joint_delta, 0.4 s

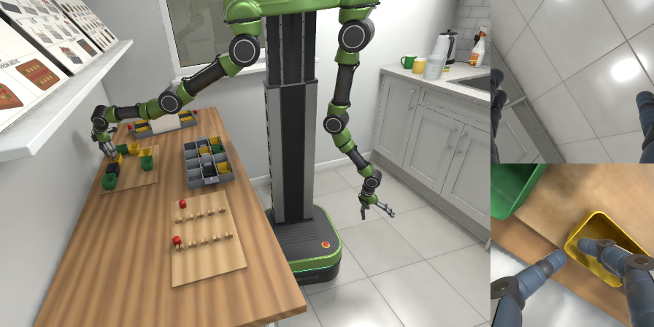R joints 98 56 32 -22 -55 -145, -53 -947 916, 0 1 -100, 59 81 0, 22, tips 0 -14 145, 12 13 147, -12 37 147. L joints 54 -13 55 0 -52 1, 196 383 480, 29 41 -86, -50 -71 -50, 126, tips 0 75 145, 12 -74 147, -12 -74 147. Torso joints 620. Base. Camera 1204 -315 1539, -85 3 -53, 10 99 -10

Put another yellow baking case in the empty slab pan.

R500500499500502501494t500504500i500494498m500500500 B500500500
